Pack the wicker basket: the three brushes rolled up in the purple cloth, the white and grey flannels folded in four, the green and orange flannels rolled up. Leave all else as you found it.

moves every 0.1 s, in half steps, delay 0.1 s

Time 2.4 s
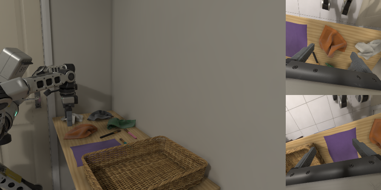C512 R414579467500600500456500590110e376537407 L389577542500600500456500590110e330535583

hold
B500500498
B500500491
B500500483
B500500474
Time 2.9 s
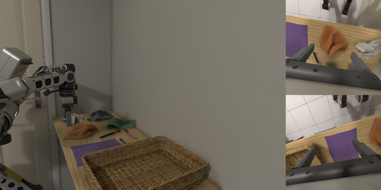C512 R414579465500600500458500591110e375537406 L389577541500600500458500591110e331535583

B500500466
R499500497 L501500498 B500500458
B500500450
B500500443
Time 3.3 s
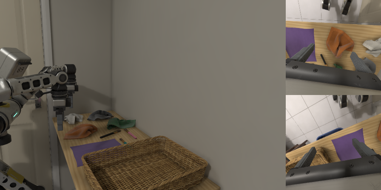C512 R410579452500600500468500595110e366537399 L394577530500600500468500595110e340535579

B500500438
B500500433
B500500428
B500500424
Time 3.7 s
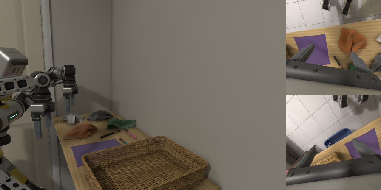C512 R400579432500600500487500599110e347537388 L400577511500600500487500599110e356535570

B500500421
R498500499 B500500419
L499500497 B500500419
B500500419
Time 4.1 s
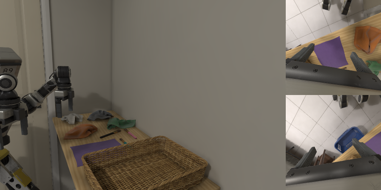C512 R382579409500600500511500599110e321537380 L402577487500600500511500599110e373535555

L500500500 B500500419
B500500421
B500500424
B500500428
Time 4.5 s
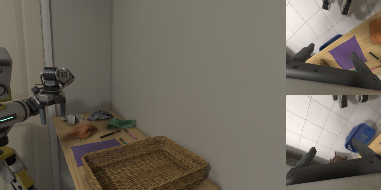C512 R360579392500600500535500594110e293537379 L397577462500600500535500594110e386535535

B500500432
B500500438
R502500501 B500500444
B500500450
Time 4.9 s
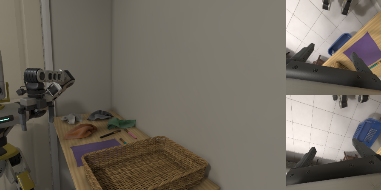C512 R338579382500600500553500585110e270537383 L389577444500600500553500585110e393535517

B500500457
B500500465
L501500503 B500500473
B500500482
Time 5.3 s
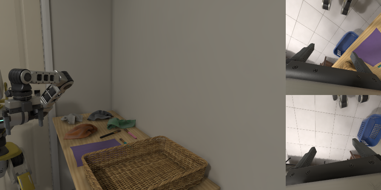C512 R325579379500600500563500577110e255537388 L383577433500600500563500577110e395535504

R503500499 B500500491
L502500501 B504500497
R502500501 B515500500
B530500500
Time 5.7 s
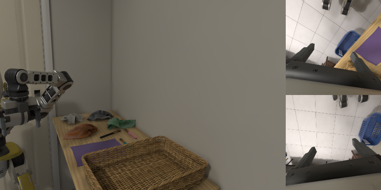C512 R323579377500600500565500576110e252537389 L382577431500600500565500576110e396535501

B544500500
B553500500
B557500500
B555500500
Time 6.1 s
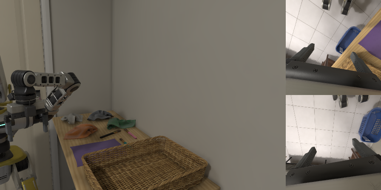C512 R338579364500600500565500576110e265537378 L397577418500600500565500576110e409535490

B548500500
B537500500
B522500500
B508500501
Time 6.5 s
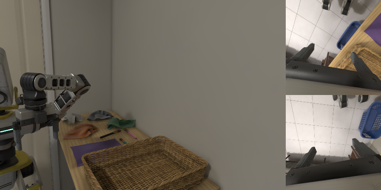C512 R353579352500600500565500576110e282537364 L412577405500600500565500576110e426535476

B500500505
B499500513
B502500523
R503500499 B504500532
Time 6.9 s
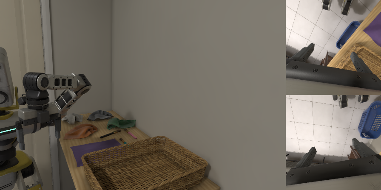C512 R356579352500600500563500578110e285537362 L414577407500600500563500578110e427535476

L502500501 B505500539
R502500501 B506500547
B507500554
B507501560
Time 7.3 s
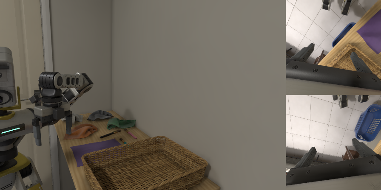C512 R373579355500600500553500585110e299537356 L423577417500600500553500585110e427535486

L502500501 B508501566
B508500571
R502500501 B509500575
B509501577
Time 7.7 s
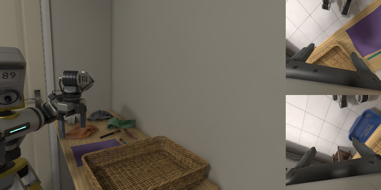C512 R398579363500600500534500594110e324537350 L434577435500600500534500594110e424535503

B509501579
B509501581
B509501582
B509501581
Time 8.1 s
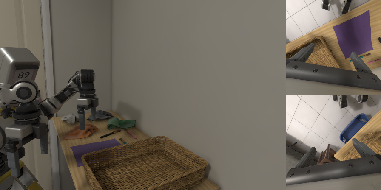C512 R424579380500600500510500599110e356537350 L442577458500600500510500599110e415535521

B509500579
B509500576
B508500573
B508501569
